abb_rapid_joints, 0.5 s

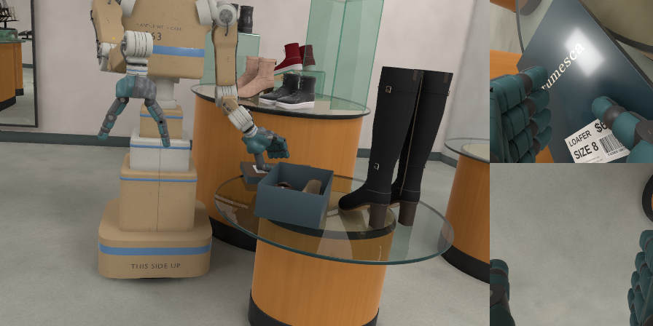R joints 54 -2 59 5 -107 -73, 641 -84 251, 0 0 -100, 0 100 0, 156, tips 0 -96 181, 43 93 184, 14 93 184, -14 93 184, -43 93 184. L joints -7 7 99 -36 -102 127, 264 472 81, -25 66 -71, 58 -48 -65, 53, tips 0 40 180, 43 -38 183, 14 -38 183, -14 -38 183, -43 -38 183. Torso joints 412. Camera 1951 -28 548, -94 21 -27, 19 98 9
T_ROB_R: MoveAbsJ [54.3,-2.2,58.6,4.7,-106.7,-72.7], vmax, fine, tool0;
T_ROB_R: g_MoveTo 156.4;
T_ROB_R: Set_thumb [0.0,-95.8,180.6];
T_ROB_R: Set_index [42.7,92.9,183.7];
T_ROB_R: Set_middle [14.2,92.9,183.7];
T_ROB_R: Set_ring [-14.2,92.9,183.7];
T_ROB_R: Set_little [-42.7,92.9,183.7];
T_ROB_L: MoveAbsJ [-7.2,6.9,98.7,-36.1,-102.4,127.3], vmax, fine, tool0;
T_ROB_L: g_MoveTo 52.7;
T_ROB_L: Set_thumb [0.0,40.1,180.1];
T_ROB_L: Set_index [42.7,-38.4,183.4];
T_ROB_L: Set_middle [14.2,-38.4,183.4];
T_ROB_L: Set_ring [-14.2,-38.4,183.4];
T_ROB_L: Set_little [-42.7,-38.4,183.4];
Set_torso [412.3];

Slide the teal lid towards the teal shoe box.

T_ROB_L: MoveAbsJ [-6.0,-3.3,97.2,-46.1,-101.1,124.6], vmax, fine, tool0;
T_ROB_L: g_MoveTo 72.4;
T_ROB_L: Set_thumb [0.0,60.1,181.1];
T_ROB_L: Set_index [42.7,-38.5,183.3];
T_ROB_L: Set_middle [14.2,-38.5,183.3];
T_ROB_L: Set_ring [-14.2,-38.5,183.3];
T_ROB_L: Set_little [-42.7,-38.5,183.3];
